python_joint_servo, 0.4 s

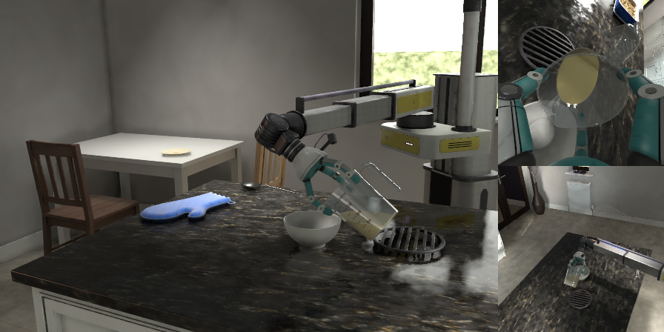R joints -32 243 243 53 -100 -13, 694 638 151, -56 57 -60, 67 74 8, 109, tips 0 -62 147, 56 35 147, -50 31 147. Torso joints 729. Camera 1269 1739 509, -28 -93 -23, -96 29 -3
arm.servo_j([-0.566, 0.243, 0.243, 0.921, -1.740, -0.223])
arm.gripper.move(0.109)
arm.move_thumb(0.000, -0.062, 0.147)
arm.move_index(0.056, 0.035, 0.147)
arm.move_middle(-0.050, 0.031, 0.147)
torso.move(0.729)

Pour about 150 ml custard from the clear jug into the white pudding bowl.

arm.servo_j([-0.564, 0.243, 0.243, 0.931, -1.743, -0.223])
arm.gripper.move(0.094)
arm.move_thumb(-0.001, -0.039, 0.147)
arm.move_index(0.016, 0.014, 0.142)
arm.move_middle(-0.011, 0.014, 0.140)
torso.move(0.726)
